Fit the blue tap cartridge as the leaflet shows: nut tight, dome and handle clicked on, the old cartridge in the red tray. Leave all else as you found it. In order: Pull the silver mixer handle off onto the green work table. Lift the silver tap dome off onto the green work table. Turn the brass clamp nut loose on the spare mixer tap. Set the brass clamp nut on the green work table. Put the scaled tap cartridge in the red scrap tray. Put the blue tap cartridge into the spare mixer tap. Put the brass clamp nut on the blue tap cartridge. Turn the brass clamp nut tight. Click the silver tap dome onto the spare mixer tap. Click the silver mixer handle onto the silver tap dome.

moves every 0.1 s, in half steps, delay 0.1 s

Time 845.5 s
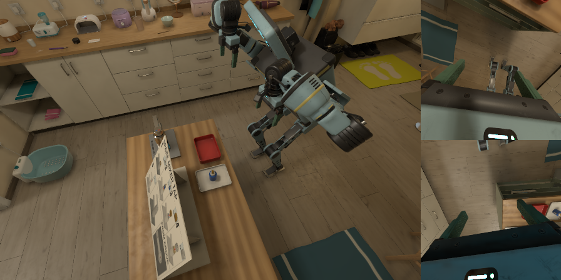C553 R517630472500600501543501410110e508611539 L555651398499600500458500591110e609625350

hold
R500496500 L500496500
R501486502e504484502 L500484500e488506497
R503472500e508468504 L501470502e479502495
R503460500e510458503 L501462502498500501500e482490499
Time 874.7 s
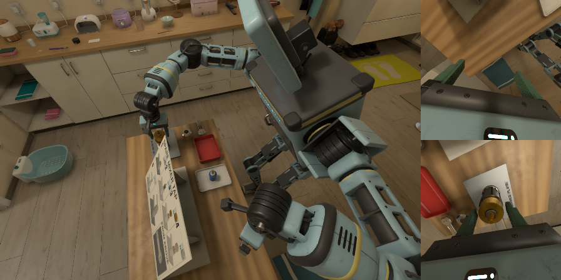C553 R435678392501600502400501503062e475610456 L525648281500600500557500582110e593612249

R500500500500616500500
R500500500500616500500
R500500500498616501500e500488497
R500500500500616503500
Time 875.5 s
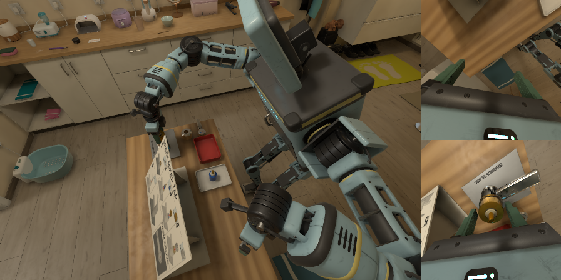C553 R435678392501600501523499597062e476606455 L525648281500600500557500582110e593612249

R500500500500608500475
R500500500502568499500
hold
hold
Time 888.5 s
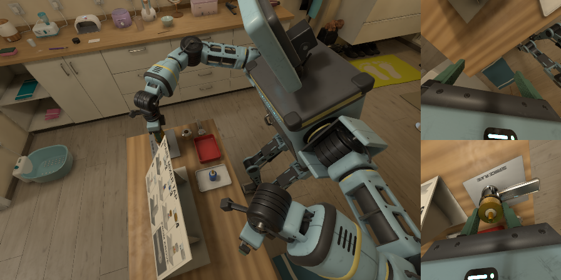C553 R435677392501600501463499593048e475609456 L524648281500600500557500582110e593612249

R502500499502384499500
R500500497500384500500
R500500497500382500500
R500498497499382498500
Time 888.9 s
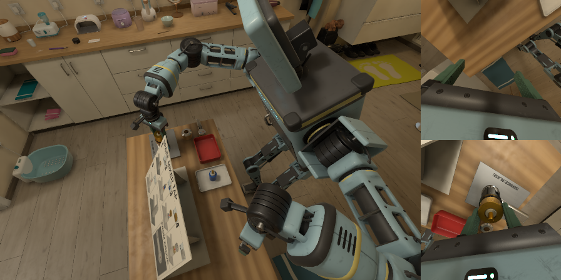C553 R435677393500600502405500530048e475611457 L524648281500600500557500582110e593612249

R502498499500382497500
R503498498500382497500e499506498
R503498498500382497500
R503498498500384497500
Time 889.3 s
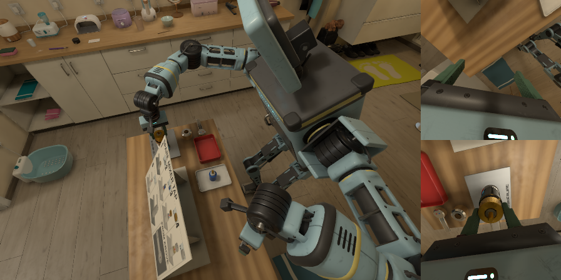C553 R435677393500600501417501445048e474612457 L524648281500600500557500582110e593612249

R503498498500384497500
R503498498502382496500e500504497
R504498499503382498500
R504498499502384499500
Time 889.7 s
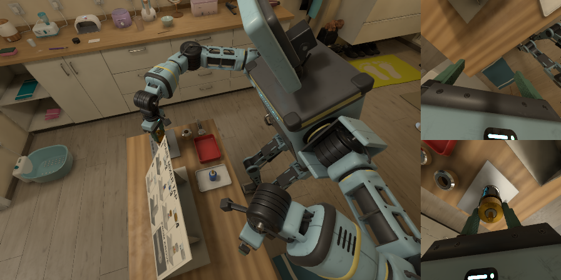C553 R435677392500600501490501400048e474614458 L524648281500600500557500582110e593612249

R504498499503384498500
R504498499503382498500e500500493
R503498500502410499500
R503498500499456498500
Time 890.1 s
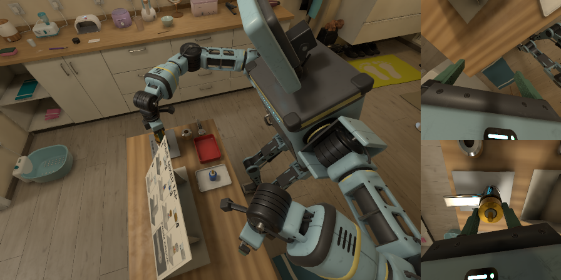C553 R435677392500600502569501427048e474615457 L524648280500600500557500582110e593612249

hold
hold
R503492500
R503484500
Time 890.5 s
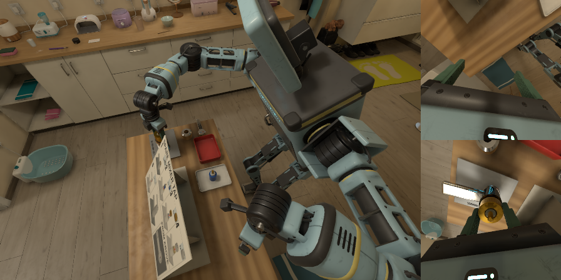C553 R435676392501600501576500436048e474615457 L524648281500600500557500582110e593612249

R503470500
R501458502
R500448500
R503446500500502500500
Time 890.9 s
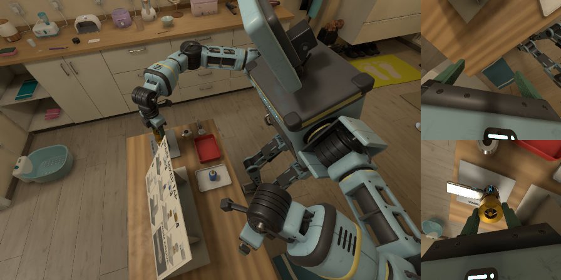C553 R435669392501600501576500435048e475611457 L524648281500600500557500582110e593612249

R519452509500510500500
R536464518501522502500
R559484526500536500500
R576508526500546500500e511490556
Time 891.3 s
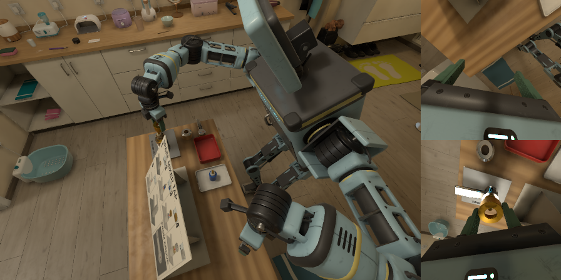C553 R441660395500600501568501427048e476607464 L524648280500600500557500582110e593612249

R578538508500550500500e506500535
R574564486500552497500e499516508
R562584469500552497500e492528486
R550596463500550500500e489536475
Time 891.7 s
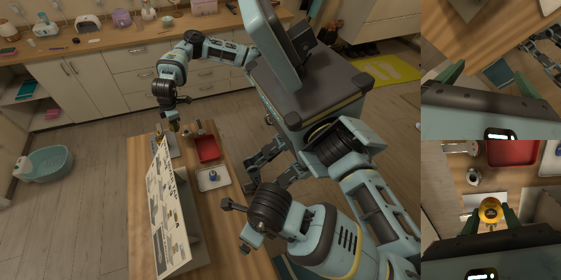C553 R457670395501600502535501406048e476610468 L525648281500600500557500582110e593612249

R536596468500550500500e490540473
R526596478500550500500e492544479
R513584488498540501500e494542482
R508570494498528501500e497534490
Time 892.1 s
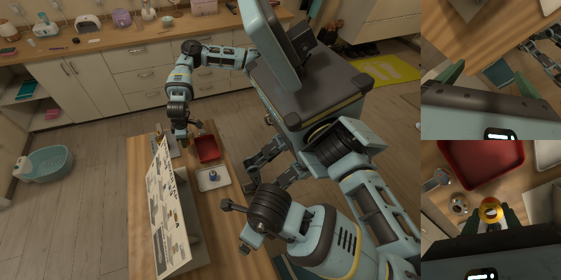C553 R465692390501600502499502400048e474619462 L524648281500600500557500582110e593612249

R502552499498516501500
R500538500
R500524500
R500516500
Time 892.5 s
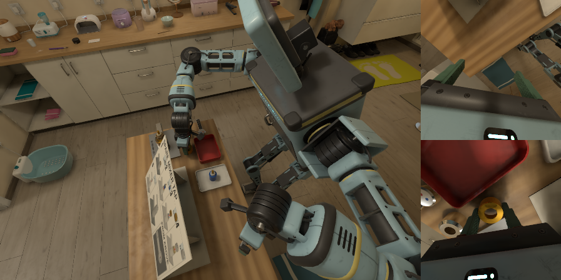C553 R465702389501600501489501401048e474624461 L524648281500600500557500582110e593612249

hold
hold
R500502500502500499500
hold
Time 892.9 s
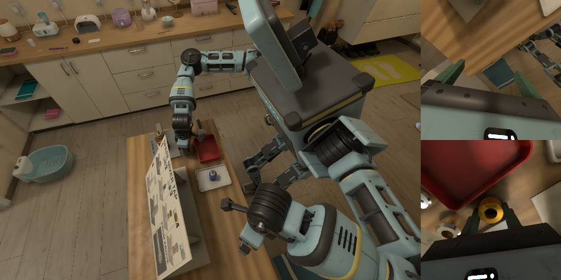C553 R465703389501600501489501401048e474624461 L525648281500600500557500582110e593612249

hold
R500500500
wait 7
R500500500500500500519
hold
hold
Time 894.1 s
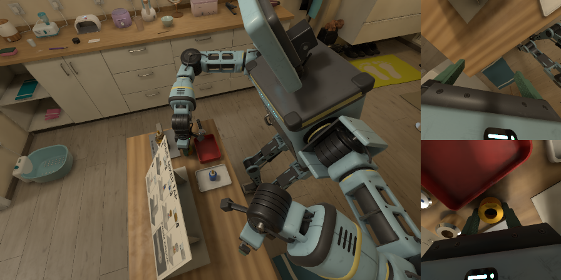C553 R465703389501600501489501401058e474624461 L524648281500600500557500582110e593612249

hold
hold
R500498500
R500494500
R500482500
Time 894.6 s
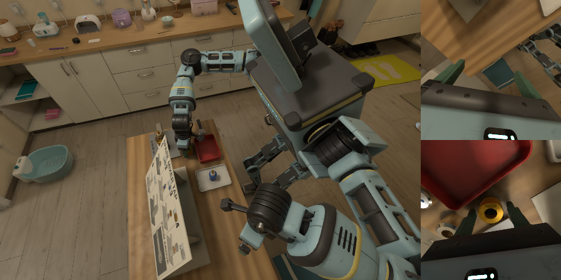C553 R465703389501600501489502401067e474624461 L524648281500600500557500582110e593612249

R500468500500500500490
R500454500500514500500
R500438503500534500500
R496422505500562500500
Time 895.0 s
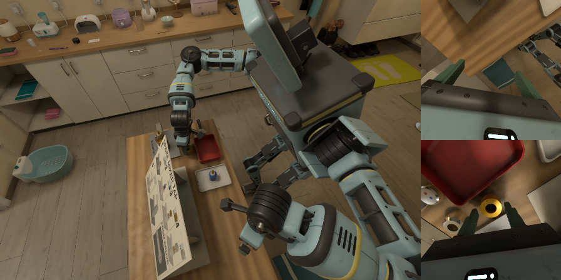C553 R465695389501600501481501402057e474619462 L524648281500600500557500582110e593612249

R490412507500586500500e505452511
R482408516500600500500e509444516
R473408525501604502500
R458418531501604502500
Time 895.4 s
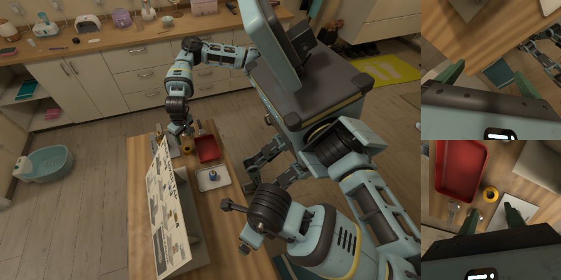C553 R462676392501600501425501434057e476607466 L524647280500600500557500582110e593612249

R444434536500604500500
R432454525500604500500e507474502
R423472507500604500500
R425496486501602502500
